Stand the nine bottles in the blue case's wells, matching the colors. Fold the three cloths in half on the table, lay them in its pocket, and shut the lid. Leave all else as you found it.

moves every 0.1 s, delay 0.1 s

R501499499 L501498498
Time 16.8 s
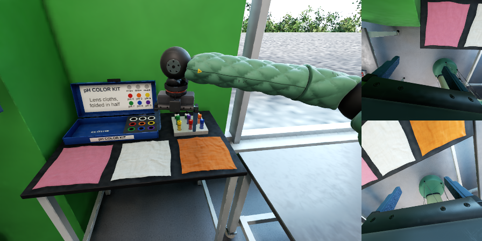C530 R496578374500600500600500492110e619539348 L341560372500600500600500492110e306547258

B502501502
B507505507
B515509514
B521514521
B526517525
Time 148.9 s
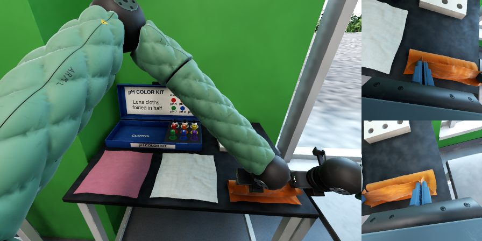C530 R601627357504582557600500493003e692565243 L558626360505582556600500492002e463498355

R501497506499501500500 L498497505
R501494511 L499494511499500501500
R501491517499500500500 L499492516498500501500
R501490520498500499500 L499490519e494501502
R501489522 L499490521498499500500e495500501
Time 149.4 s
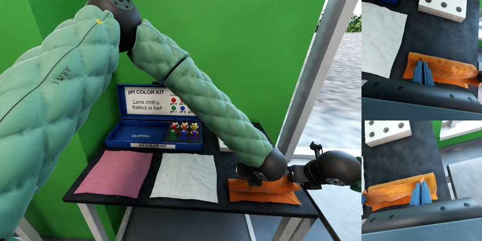C530 R601624364504583555600500493003e691566249 L558624366504583555600500492002e460497356

R501489522498501500500 L500489522498499500500
R501489522e495498522 L500489522498500500500
R501488522499500500500 L500489521498500501500
R500488522498500500500 L500489521
R501489521 L500489521498500500500e496504504
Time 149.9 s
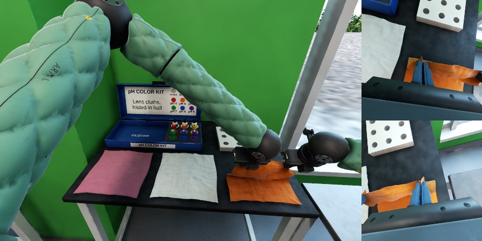C530 R602619375503585552600501493003e689564258 L559619377504585552600501492002e455496356

R501489522499500499500 L500489522
R500490519499500499500 L500491519499500500500
R500499508501500500500 L499501506501500500500
R499508496503500500500 L499510493503500500500
R499513487504500500500 L499514485505500500500e517508501
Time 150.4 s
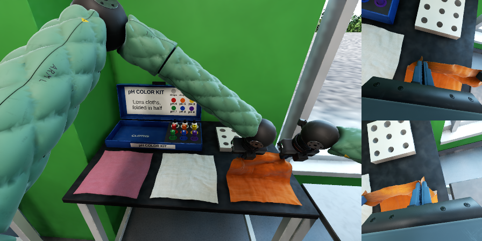C530 R603619382504585553600500493003e688565262 L560619383504585552600500492002e455498356

R498514484504501499500 L498514483505500500500e517507501
R498515483504500499500 L497514483504500500500e516510502
R497514484504500500500 L497515484504500500500e516511502
R497515484505500500500 L497516485504500499500e517513502
R498515484505500499500 L497515485504499499500
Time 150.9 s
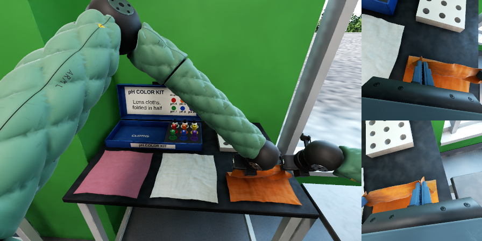C530 R602627374504580559600500493003e690567255 L559628375505581559600500492002e462500357

R499516484504500499500 L498515483505500500500
R498515483504500500500 L498515483505500500500
R498514484505500500500 L498514484504500500500
R498514484505500499500 L497514484504500500500e512524507
R498514482504500499500 L497514482505500500500e506532512
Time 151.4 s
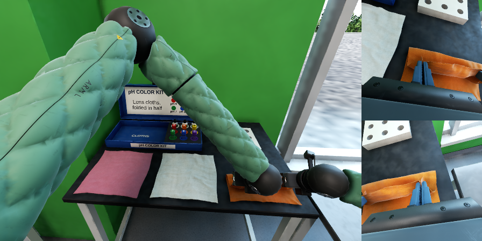C530 R601637365505575566600500493003e691569248 L558636367505575566600500492002e469507358

R498512481504500500500 L497512481504500500500
R498509479 L497509479503500500500
R498506477502501500500 L498506477e505522506
R498503479502500500500 L498504479502500500500e498529510
R498502484 L497502484e499521507
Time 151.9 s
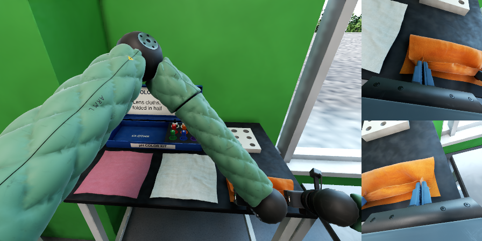C530 R600642355505571570600500493003e692569241 L558642356505572570600501492002e470519362

R498501487501500499500 L497501487
R499500490 L498500491501499500500
L499499495
L499499497
hold
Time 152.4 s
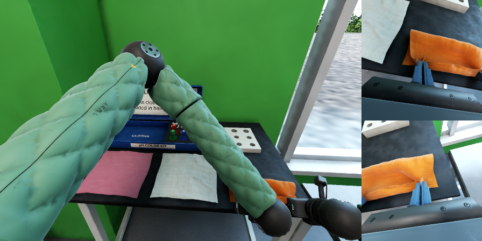C530 R600642351505571570600500493003e692568238 L557642352505571571600501493002e472521363

hold
hold
R499499499
hold
Re500506498
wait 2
Re500506498
